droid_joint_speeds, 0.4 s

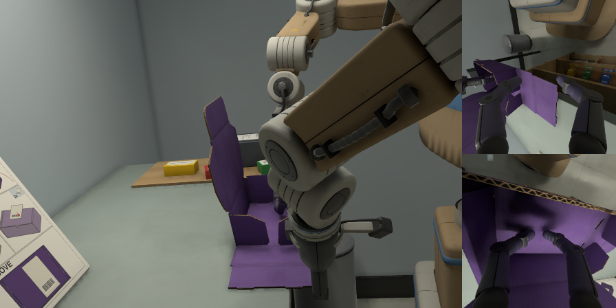R joints 98 2 -113 91 -52 -1 68, 385 -1 22, 9 25 -96, -38 90 20, 12, tips 0 -15 146, 0 14 147. L joints 87 78 -119 128 -30 6 50, 273 235 30, 10 -66 -74, -11 73 -67, 60, tips 0 39 146, 0 -38 147. Torso joints 443. Base. Camera 175 809 344, 34 -91 -24, -94 -32 -11

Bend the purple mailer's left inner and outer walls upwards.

[0.00, 0.00, 0.00, 0.00, 0.00, 0.00, 0.00, 0.84, 0.000, 0.000, 0.000, 0.000, 0.000, 0.000, -0.08, -0.17, 0.03, -0.22, 0.08, 0.04, 0.01, 0.66, 0.000, -0.025, -0.006, 0.000, 0.033, -0.005, 0.000, 0.000, 0.000, 0.000]
